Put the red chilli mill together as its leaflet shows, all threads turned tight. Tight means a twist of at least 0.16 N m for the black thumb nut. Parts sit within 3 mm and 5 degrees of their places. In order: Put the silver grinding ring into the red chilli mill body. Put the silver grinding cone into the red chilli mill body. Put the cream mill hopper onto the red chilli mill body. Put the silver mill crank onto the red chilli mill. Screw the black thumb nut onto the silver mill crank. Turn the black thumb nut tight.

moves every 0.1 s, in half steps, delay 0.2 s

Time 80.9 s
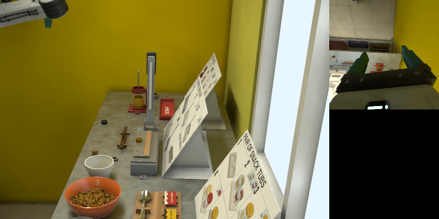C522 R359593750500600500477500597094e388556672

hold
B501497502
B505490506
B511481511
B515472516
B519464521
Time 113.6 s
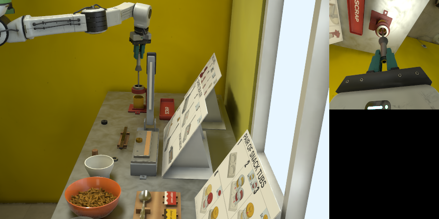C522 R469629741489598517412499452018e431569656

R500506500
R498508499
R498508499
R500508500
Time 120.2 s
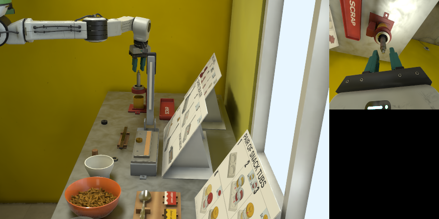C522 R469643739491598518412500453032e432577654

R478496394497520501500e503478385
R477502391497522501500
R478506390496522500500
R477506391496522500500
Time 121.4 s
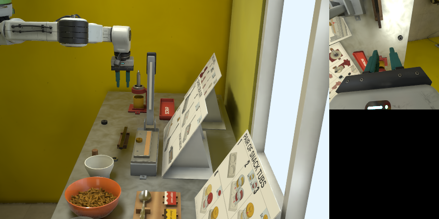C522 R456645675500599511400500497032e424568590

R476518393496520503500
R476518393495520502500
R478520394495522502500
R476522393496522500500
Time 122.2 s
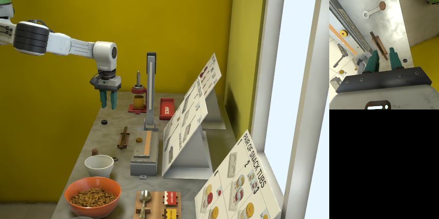C522 R447653629502600506404500528032e398567559

R477528396497520501500
R476530398497522501500e435506469
R476534398496522503500e441508474
R477538400496520503500e445510476
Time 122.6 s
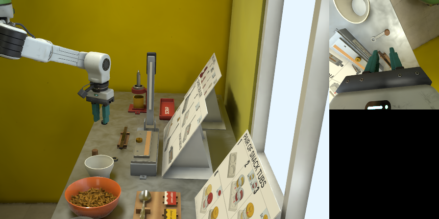C522 R442658607501600503410500543032e383568550

R480542408497518501500
R483544424497516501500
R489544452497510501500
R495532475
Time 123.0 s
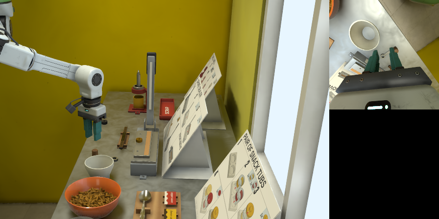C522 R438666586500600501417500556032e371570545

R497522492500502500500
R499512497
hold
hold
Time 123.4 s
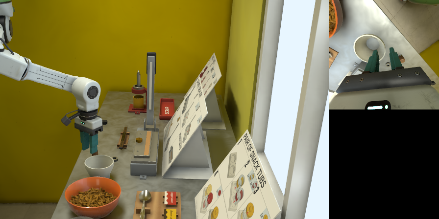C522 R436674579500600500420499560032e368575544

hold
R497516501
R497534501
R497540501
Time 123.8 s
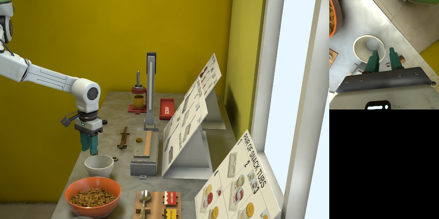C522 R436675579500600500420499560032e368576544

R500532500
R500522500
R499514502
hold
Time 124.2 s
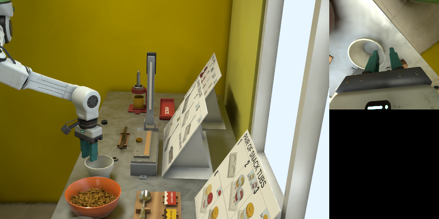C522 R436682579499600500420499560032e369581544

hold
hold
R500500500498500499468
hold
R500500500500500500500
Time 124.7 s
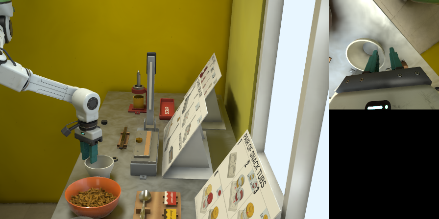C522 R436684579500600500420499560032e369583544

hold
hold
hold
hold
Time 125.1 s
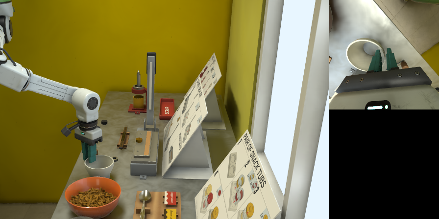C522 R436684579500600500420500560014e369583544

hold
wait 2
R500480500
R500458504
R503436520
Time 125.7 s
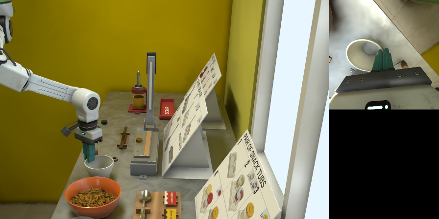C522 R436684579500600500420500560005e369583545

R506424541e512448502
R510420564
R512426581
R514434591
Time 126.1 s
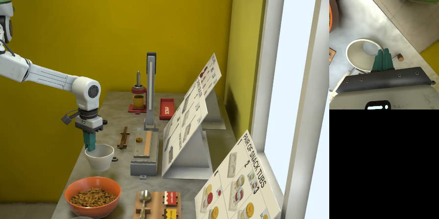C522 R436674582500600500420500560005e369575544

R516440596
R516446599e563472530
R516448600e568470538
R515452602
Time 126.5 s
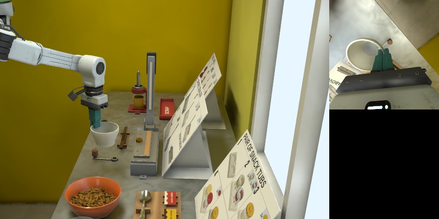C522 R439657602500600500420500560005e379568548

R516454605
R516458605
R516460605
R516462605e571482564
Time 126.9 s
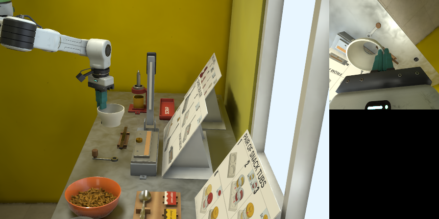C522 R442647623500600500420500560005e394563557

R516462608e571480573
R516464608e568484578
R516466608e562488580
R516468608e558488584
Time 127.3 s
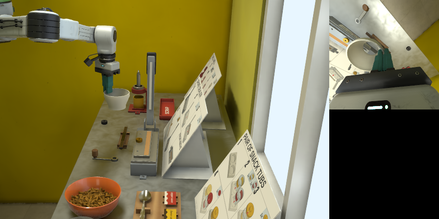C522 R445639646500600500420500560005e409559571

R516470608e553490588
R516470608e549492593
R517472610e543494595
R515474609e539496599
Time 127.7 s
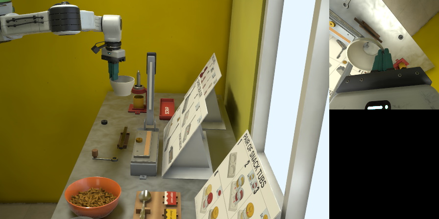C522 R448632669500600500420500560005e421557589

R515476609e532496600
R515476609e527500604
R517478610e520500605
R516482612e514500608
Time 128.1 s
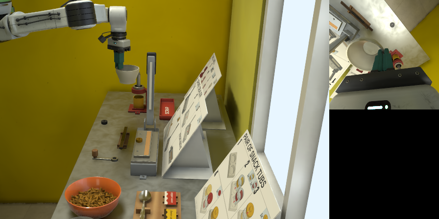C522 R452627692500600500420500560005e430556610

R517486610e508506610
R516488612e501510611
R516492612e494512616
R517500610501498498500e487516617
